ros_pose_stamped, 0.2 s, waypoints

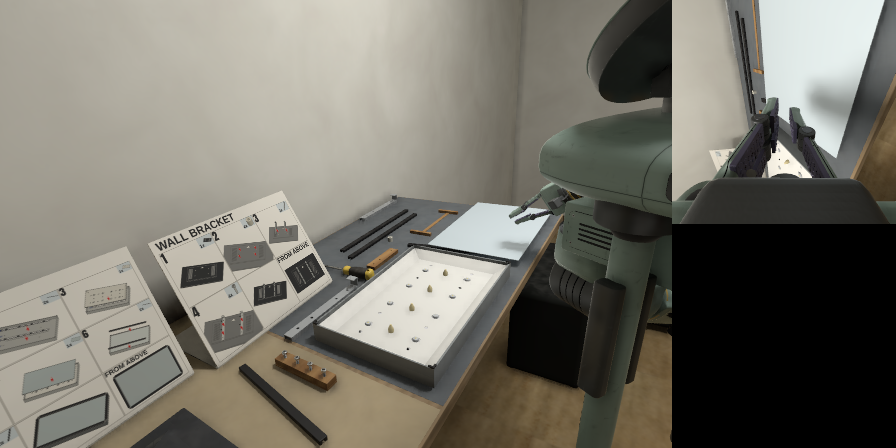R 655 -264 118, 70 42 -57, -49 -29 -82, 14. Base. Camera -188 630 548, 88 -33 -34, -38 -92 -9
pose: {position: {x: 0.6555, y: -0.2637, z: 0.1180}, orientation: {x: -0.770, y: 0.440, z: -0.226, w: 0.403}}
gripper: {position: 0.0137}
base: {forward: 0.0000, left: 0.0000, turn_left: 0.000}

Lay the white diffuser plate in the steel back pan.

pose: {position: {x: 0.6626, y: -0.3224, z: 0.1142}, orientation: {x: -0.726, y: 0.418, z: -0.271, w: 0.474}}
